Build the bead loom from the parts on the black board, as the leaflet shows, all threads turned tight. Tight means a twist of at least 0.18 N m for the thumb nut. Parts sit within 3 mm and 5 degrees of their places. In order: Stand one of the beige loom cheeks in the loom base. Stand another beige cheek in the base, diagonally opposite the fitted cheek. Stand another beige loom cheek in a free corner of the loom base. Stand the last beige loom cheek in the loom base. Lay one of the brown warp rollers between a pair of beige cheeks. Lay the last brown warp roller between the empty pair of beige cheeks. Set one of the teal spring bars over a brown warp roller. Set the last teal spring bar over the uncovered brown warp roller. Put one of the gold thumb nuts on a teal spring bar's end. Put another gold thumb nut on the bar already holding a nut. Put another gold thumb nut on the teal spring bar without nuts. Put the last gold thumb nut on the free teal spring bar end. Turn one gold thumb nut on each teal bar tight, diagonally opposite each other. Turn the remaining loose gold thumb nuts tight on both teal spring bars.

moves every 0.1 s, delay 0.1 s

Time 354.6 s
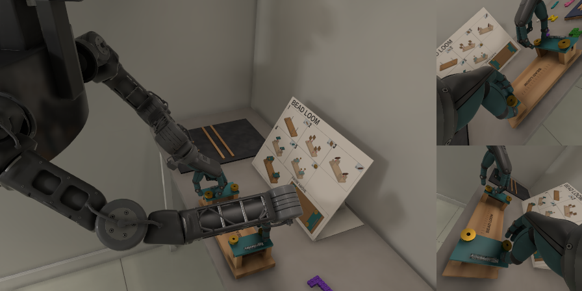C534 R532692430500600500492500600036t515521624i524572626m506572625r490540566e452637382 L494690468500600499400500491036t515479624i524428626m506428625r490460566e440666551

hold
L500500500
hold
hold
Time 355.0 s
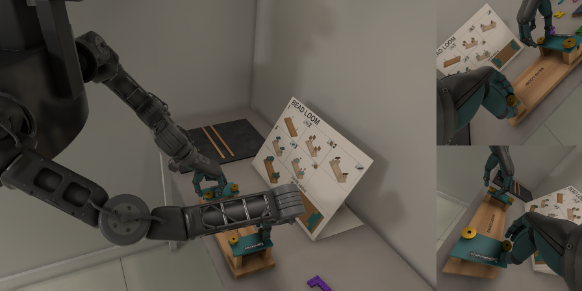C534 R532692430500600500488500599036t515521624i524572626m506572625r490540566e453636383 L494691468500600500401500488036t515479624i524428626m506428625r490460566e440666549

hold
Rt500505500i500494500m500495500 Lt500495500i500506500m500505500
R500500499
Rt500505500i500494500m500495500 L500500499i500506500
Rt500504500i500494500m500495500 Lt500496500i500506500m500505500
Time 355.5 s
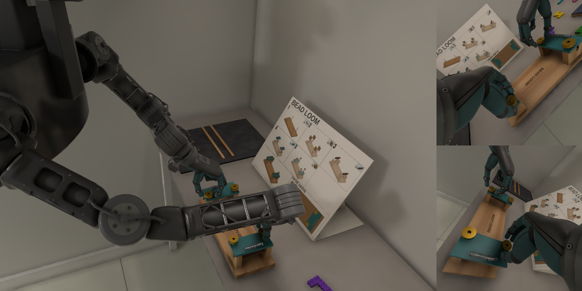C534 R532692429500600500488501599028t515525624i524567626m506568625r490540566e453636383 L494691468500600500401500488027t515475624i524433626m506432625r490460566e441666549

Rt500504500i500494500m500495500 Lt500496500i500506500
Rt500504500i500493499m500495500 Li500506500m500505500
Rt500499500i500499499m500495500 Lt500501500i499506500m500505500
R500501500500502500500m500495500 L500500500500502500500i499501499m500502500
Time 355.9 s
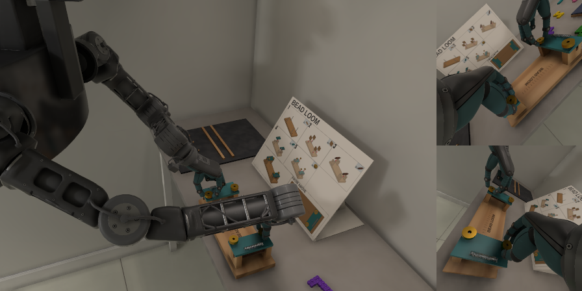C534 R532692429500600500488500599021t515527625i524564626m506563625r490540566e453636383 L494691468500600500401500488021t515473625i524438626m506436625r490460566e441666549

R500501500500510500500t500506499i499495499m500499499 L499501500500510501500t500493498i499504498m500501499r500500499
R500501499500520500500t500512497i499492498m500498498r500500497 L499501500500521501500t501486497i499505498m500503498r500500497
R499501499501534500500t501514497i499492498m500497498 L499501500499534500500t501483496i499508498m500505498
R499501500501544500500i498492498m500495498r500500497 L500500500499544500500t500485496m500506498r500500497
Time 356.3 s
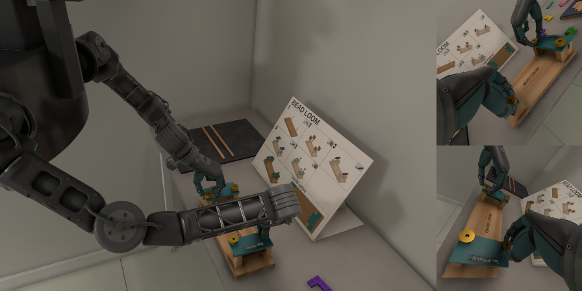C534 R532692429500600499502501600019t514528624i524563626m506562625r490540565e450639379 L494691468500600501400499503020t516472624i524438625m506437625r490460565e441665553

R499500500501548500500t503514497i498491498r500500497 L500500500500547501500i499508497r500500497
R499500501501548500500t504514496m499494497e474521484 L500500500500548501500e511470533
R499501501500547500500i498490497r500500497 L500501500499548501500r500500497
R499501501500548500500r500501497e483520503 L500501501499548501500
